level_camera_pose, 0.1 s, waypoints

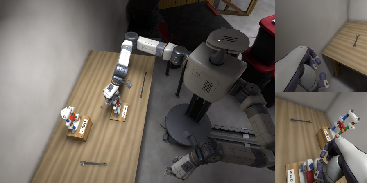R -193 962 573, 2 100 -6, -77 -2 -64, 9, tips 17 29 106, 20 60 108, 7 45 74, -10 41 67, -22 40 60. L 118 879 173, -28 93 23, 71 4 71, 14, tips 17 -26 107, 17 -68 108, 6 -43 74, -10 -40 66, -22 -39 60. Base. Camera 1157, -3 83 56, 100 4 0
R452740393502600494423498436009t500500500i500500500m500500500r500500500l500500500 L530720293472593523571504571014t500500500i500500500m500500500r500500500l500500500 B500500500

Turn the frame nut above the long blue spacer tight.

R452740393502600494423498436006t491502500i508496500r500500499l500500499 L530720293472593523571504571015
